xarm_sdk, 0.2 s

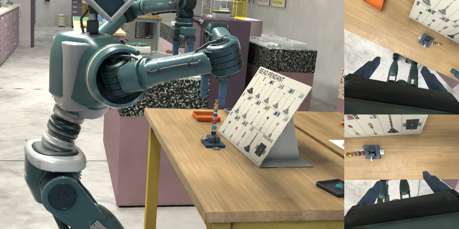R 380 -172 1054, 0 0 -100, 0 -100 0, 110. L 400 121 1135, 0 0 -100, 0 -100 0, 110. Base. Camera -411 -1621 1383, 40 89 -23, 92 -40 6
right.set_servo_cartesian([380.1, -171.6, 1053.8, -180.0, 0.0, 0.0])
right.set_gripper_position(850)
left.set_servo_cartesian([399.9, 120.7, 1135.0, 180.0, 0.0, 0.1])
left.set_gripper_position(850)
base.move(0.0, 0.0, 0.0)

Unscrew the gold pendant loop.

right.set_servo_cartesian([379.3, -172.0, 1054.1, -180.0, 0.0, 0.0])
left.set_servo_cartesian([398.9, 120.1, 1135.6, 180.0, 0.0, 0.0])
base.move(38.7, 4.7, -1.8)
